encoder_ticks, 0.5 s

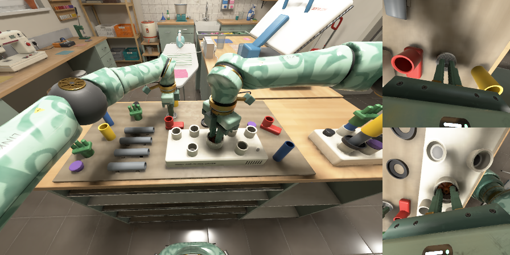R joints 116 29 -104 110 -107 96 -71, 441 -94 93, 0 0 -100, -87 -50 0, 19. L joints 101 1 -105 36 -108 100 -86, 642 78 36, 0 0 -100, 100 0 0, 11. Torso joints 292. Base. Camera 166 -3 428, 69 -2 -72, -3 -100 0
3363,2373,868,3296,828,3141,1245,19,3199,2055,854,2462,823,3186,1068,11,292,0,0,2048

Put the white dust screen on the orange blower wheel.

3468,2513,879,3388,875,3221,1160,19,3320,2086,869,2624,837,3270,1152,8,292,0,0,2048
